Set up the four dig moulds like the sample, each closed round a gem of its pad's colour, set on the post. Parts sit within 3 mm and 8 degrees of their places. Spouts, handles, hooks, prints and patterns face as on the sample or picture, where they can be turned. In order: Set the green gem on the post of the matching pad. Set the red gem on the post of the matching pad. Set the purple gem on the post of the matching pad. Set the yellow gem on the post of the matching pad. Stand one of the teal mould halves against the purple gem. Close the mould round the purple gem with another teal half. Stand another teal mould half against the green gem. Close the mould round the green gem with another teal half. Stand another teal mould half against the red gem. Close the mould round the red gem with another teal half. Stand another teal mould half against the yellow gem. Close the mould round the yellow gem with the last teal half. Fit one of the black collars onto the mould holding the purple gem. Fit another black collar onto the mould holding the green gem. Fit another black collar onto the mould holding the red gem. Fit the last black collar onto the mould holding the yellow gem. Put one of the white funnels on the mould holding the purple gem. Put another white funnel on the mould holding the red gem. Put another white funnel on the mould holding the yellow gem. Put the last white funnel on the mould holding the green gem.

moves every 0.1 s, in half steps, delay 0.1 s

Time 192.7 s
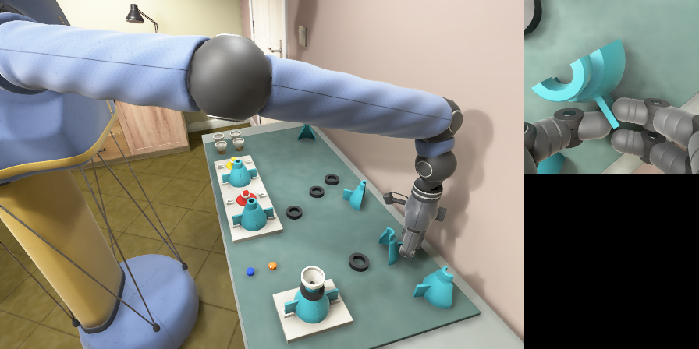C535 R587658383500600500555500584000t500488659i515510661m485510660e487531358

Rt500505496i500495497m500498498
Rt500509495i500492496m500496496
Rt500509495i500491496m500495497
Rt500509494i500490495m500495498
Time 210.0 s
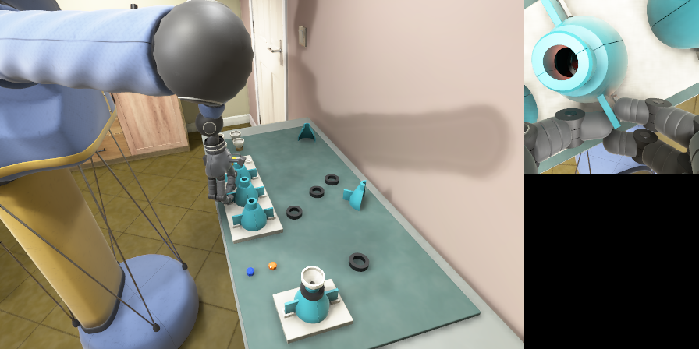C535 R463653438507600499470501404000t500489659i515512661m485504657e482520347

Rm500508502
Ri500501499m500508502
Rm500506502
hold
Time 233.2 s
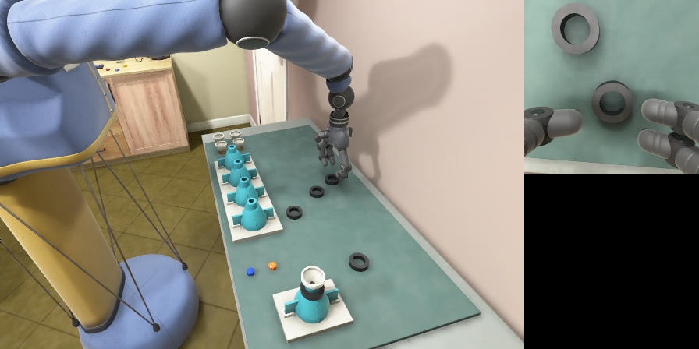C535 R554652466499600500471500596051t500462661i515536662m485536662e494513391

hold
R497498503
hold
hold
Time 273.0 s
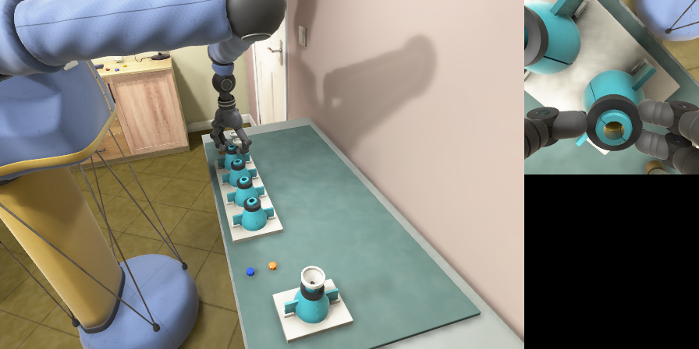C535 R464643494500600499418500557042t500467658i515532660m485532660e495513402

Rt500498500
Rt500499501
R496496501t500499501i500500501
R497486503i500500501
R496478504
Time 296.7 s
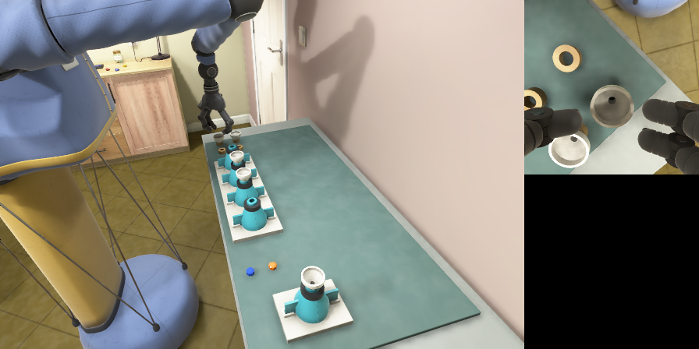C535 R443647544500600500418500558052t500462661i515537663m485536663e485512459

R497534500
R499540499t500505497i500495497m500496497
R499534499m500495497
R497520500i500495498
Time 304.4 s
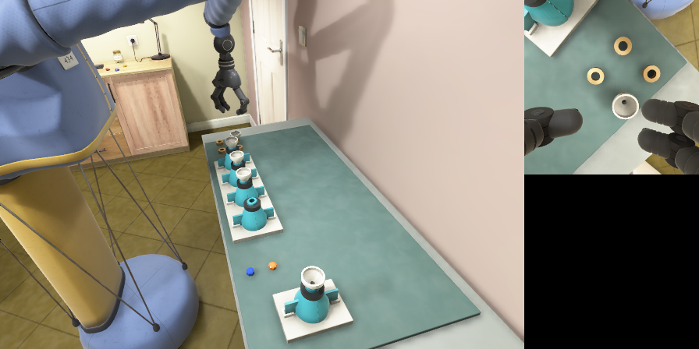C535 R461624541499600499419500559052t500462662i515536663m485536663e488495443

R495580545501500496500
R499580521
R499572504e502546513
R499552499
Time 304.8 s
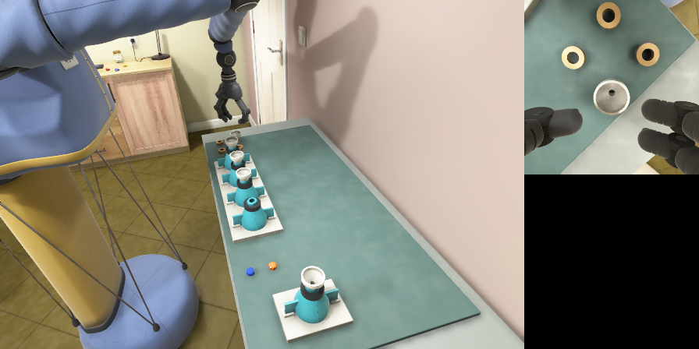C535 R461640550500600499419501559052t500462662i515536663m485536663e485507456

R499532499
R499514499
R499504499
hold
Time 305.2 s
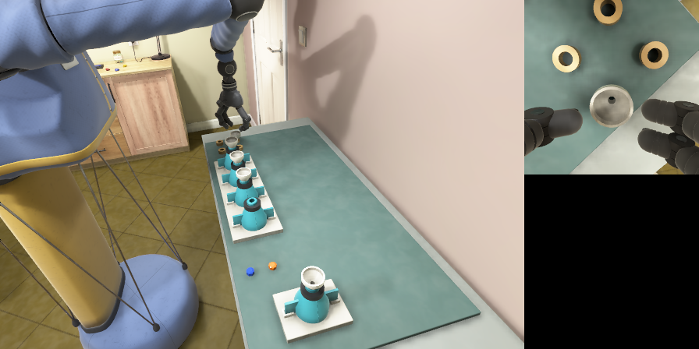C535 R461647549500600500419501558052t500462662i515536663m485536663e486512457

hold
hold
hold
R499498499
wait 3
R497510500500498500500
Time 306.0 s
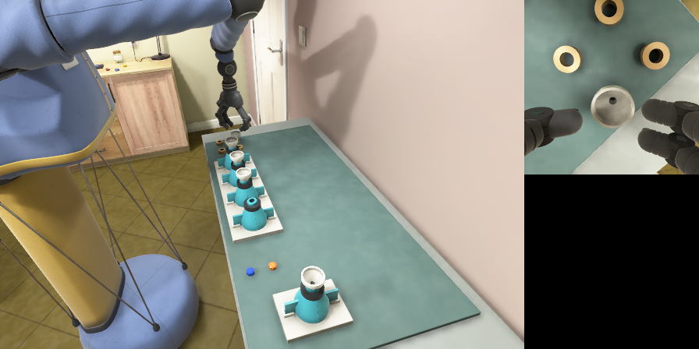C535 R461647549501600500419501559052t500462662i515536663m485536663e486512457

R497524500
R497536500
R499538501t500505497i500496498m500496498
R497532500501500501500t500506497m500495498
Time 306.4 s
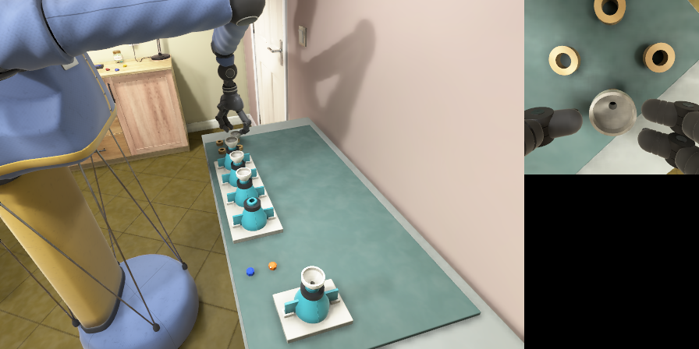C535 R461652549500600500418500558052t500462662i515536663m485536663e486515457

R497520500i500496498
R497510500i500497499m500497499
R497502500i500495499m500496499
Rt500497501i500498499m500498499
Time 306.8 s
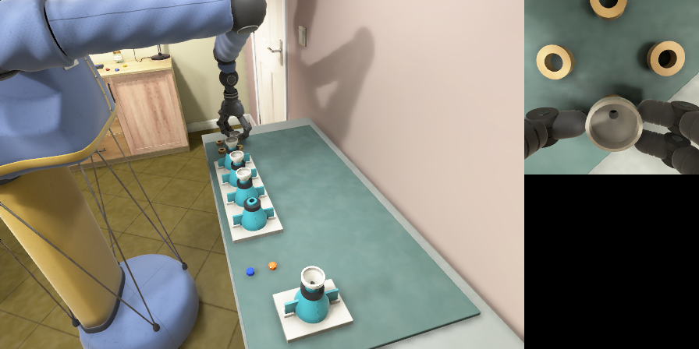C535 R460657549500600500418499558042t500467659i515532661m485531661e486519457

Rt500499501i500498499m500498499
Rt500503500i500497499m500497499
Ri500498499
R499496501t500506497i500495499m500495499
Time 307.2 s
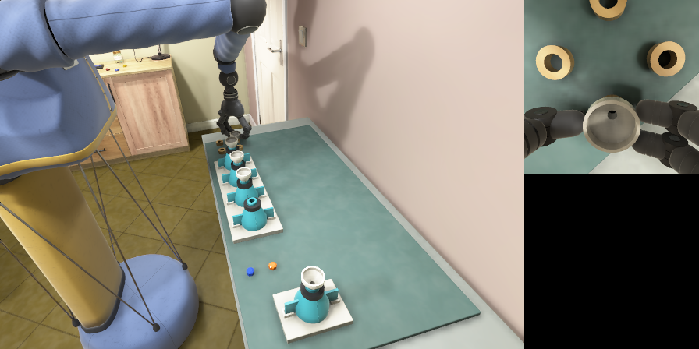C535 R460657549500600500418500558041t500466660i515530660m485529660e486519457

R497482500
R497462500t500503498i500496500m500497500
R497436500
R497418500
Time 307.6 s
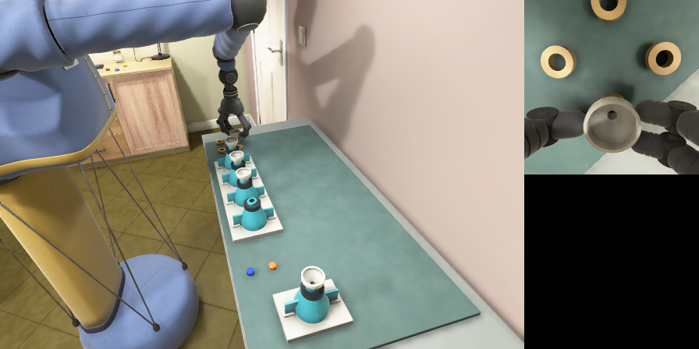C535 R460653549500600500418500558039t500467658i515530660m485528660e486517457

R500408497m500497499e498438487
R498406490t500504499m500496499
R504410470t500505498i500496498
R508418446i500495498m500496498
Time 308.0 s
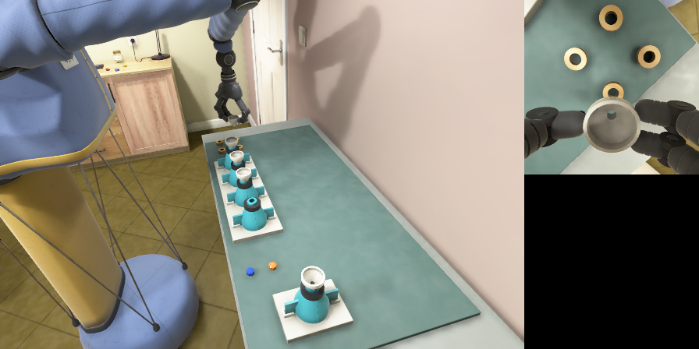C535 R461635548500600501418500558039t500467659i515529661m485527660e486504453

R514436416497500500500e514452419
R517458396e517462402
R519478382i500496499e517474391
R522492377
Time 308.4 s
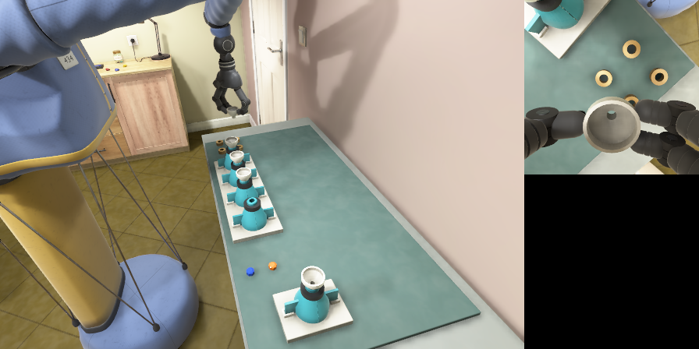C535 R464621532501600500418500558038t500467658i515529660m485527660e489494436

R522496377
R522498377497500500500
R520500375t500504499m500497499e499492383
R520500375m500496499e494490377
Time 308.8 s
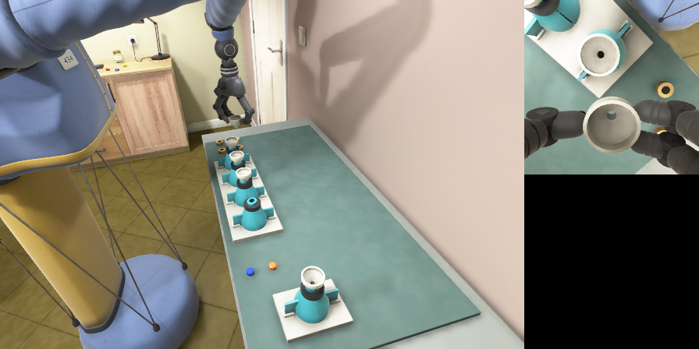C535 R469620505501600500418500558038t500467658i515529660m485527660e492491410

R522498377m500497499e488494371
R520498375t500503499i500497499e482500369
R520498375e475502370
R520498375e468500372
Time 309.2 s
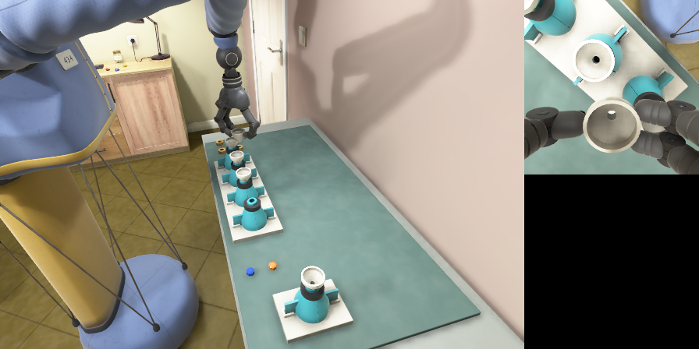C535 R473621478501600500418501558039t500467658i515529660m485527660e489490382

R522498377497500497500e462502375
R522496377e455504373
R521496378e448508375
R521498378e441510377
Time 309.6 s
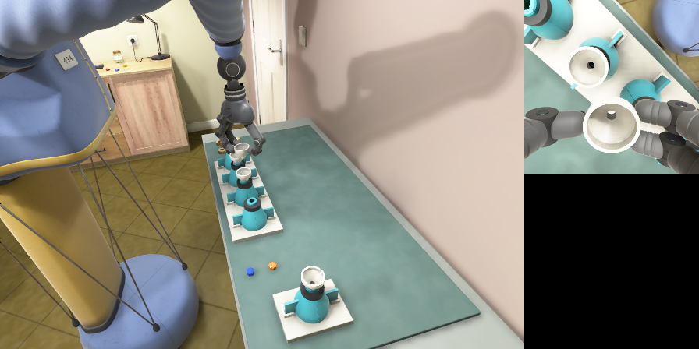C535 R478621451502600499418502558039t500467658i515529660m485527660e481490355

R519502382e439514385
R519508388e439518394
R517516408t500504499i500496499e451522419
R512522430i500497499
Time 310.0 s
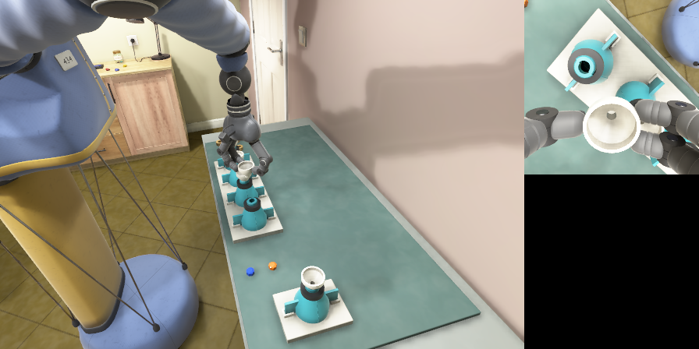C535 R483622426502600499418502558039t500467658i515529660m485527660e468492329

R506524459
R501522482t500503499
R499512496
R499502501
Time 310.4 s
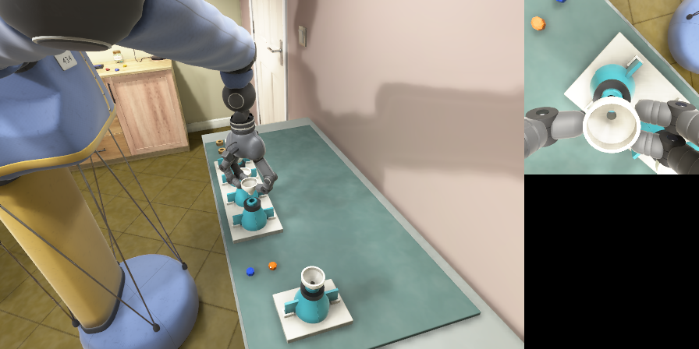C535 R485627415502600499418502558039t500467659i515529660m485527660e463496321

R499498501499500499500
hold
Re494512494
R499504504499500501500
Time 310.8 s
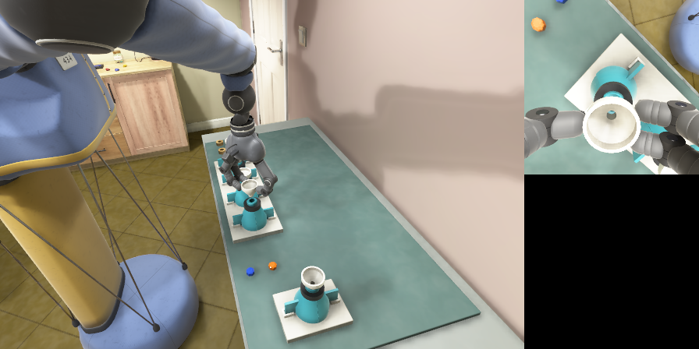C535 R485628414502600498418503558039t500467659i515529660m485527660e463497321

R499514504499500504500
R500518506500500506500
R499522504
R499518501
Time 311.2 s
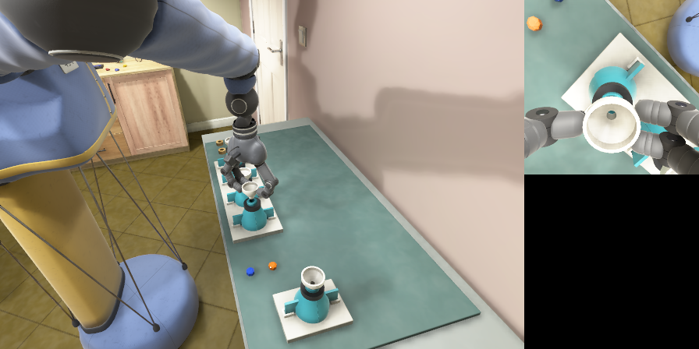C535 R485631415499600498418501558039t500467659i515529660m485527660e464499322

R497516500
R497512503
R497510503
R499506501
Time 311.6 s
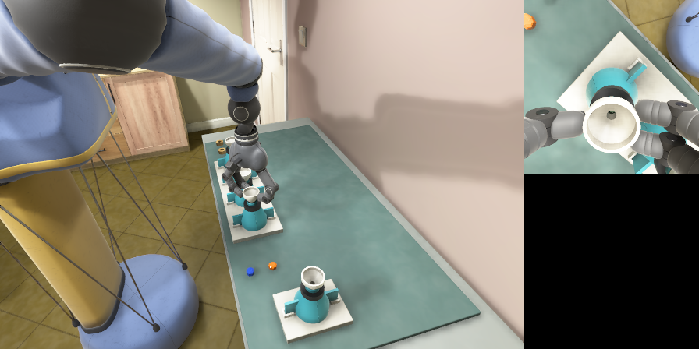C535 R485635415499600498418500558039t500467659i515529660m485527660e465502323

hold
hold
R497498503
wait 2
R497498503
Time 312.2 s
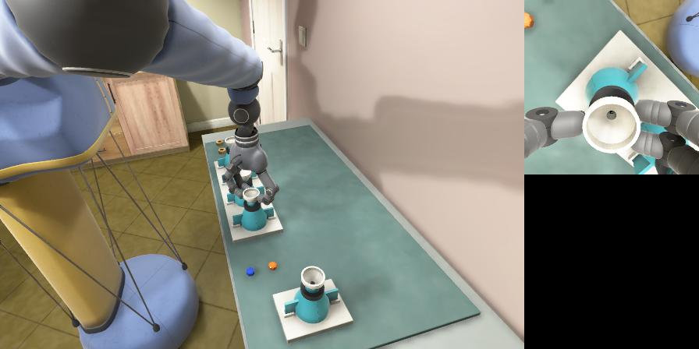C535 R485636415499600498418500558039t500467659i515529660m485527660e465503323

hold
R497498503
R497498503
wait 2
Rt500502500i500499500m500498500
Rt500500501i500499500m500499500
Rt500498500i500502500m500502500
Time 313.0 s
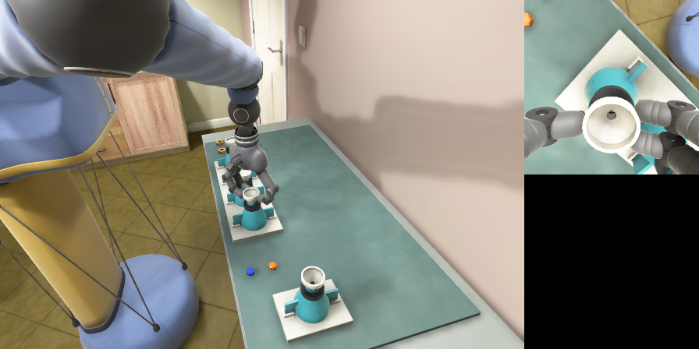C535 R485636415499600498418500558040t500466659i515529660m485527660e465503323

Rt500497500i500503500m500503500
Rt500496500i500504500m500504500
Rt500496503i500506503m500508503
Rt500498502
Ri500503502
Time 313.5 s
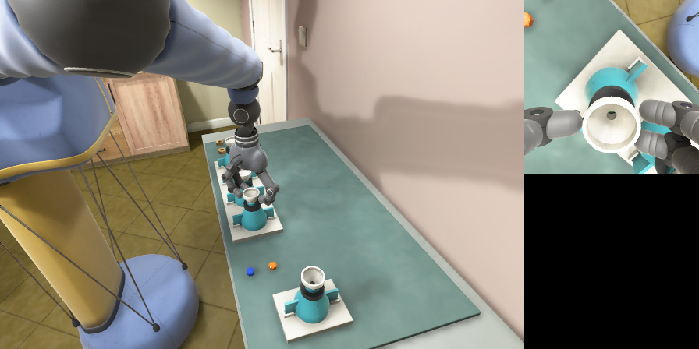C535 R485636415499600498418500558050t500461661i515535662m485533662e465503323

hold
Rt500501500
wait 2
R497478503t500496507i500508512m500508512e494490494
R497456503t500488515i500510513m500510514e489474492
R497428503t500488513e481462488
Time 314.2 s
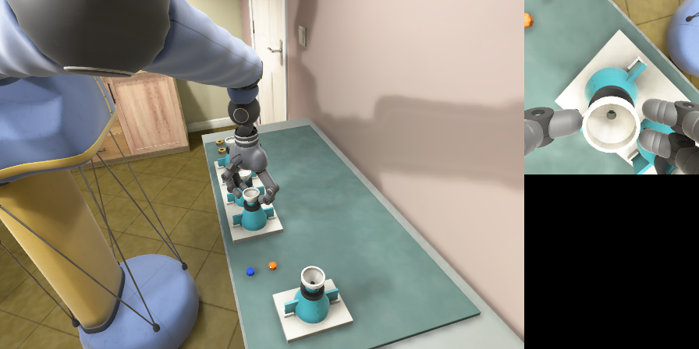C535 R485635415499600498418500558055t500461663i515539666m485539666e465502323

R496412501i500507505m500507505e477458486
R497406500t500498502e476456485
R497414500e477458489
R497434503
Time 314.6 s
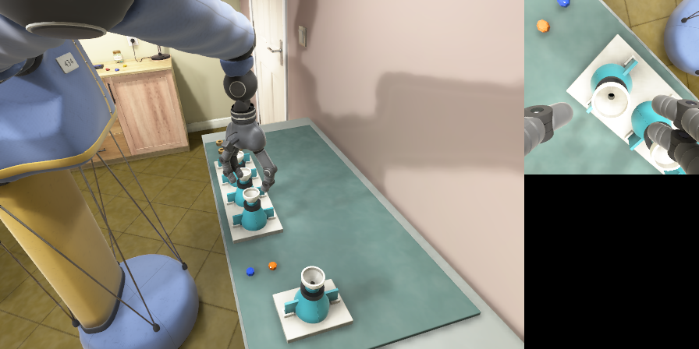C535 R485618415500600498418501557078t500449676i515550678m485550678e461492321

R497458503t500498500
R499480501
Rt500499500
hold
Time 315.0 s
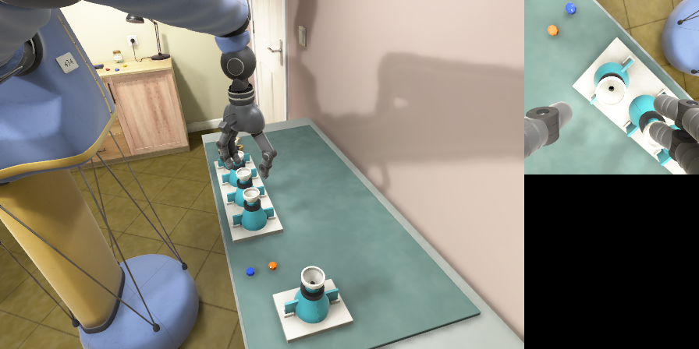C535 R485608415499600498418500557080t500448676i515551678m485550678e458487320

hold
R497496503
hold
hold
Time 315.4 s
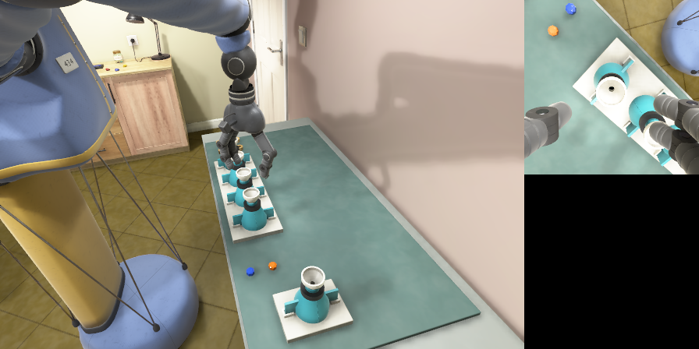C535 R485608415499600498418500557080t500448676i515551678m485550678e458487320

hold
hold
hold
hold
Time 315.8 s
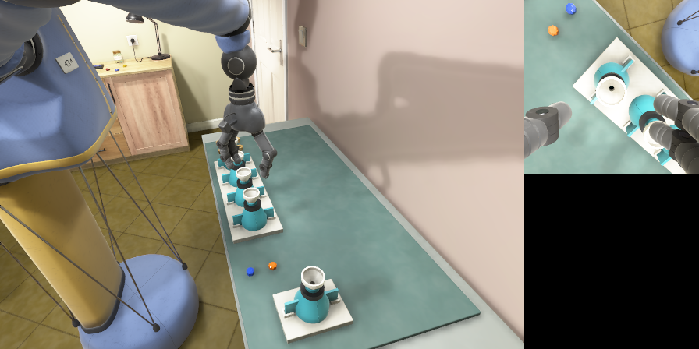C535 R485608415499600498418500557080t500448676i515551678m485550678e458487320

done
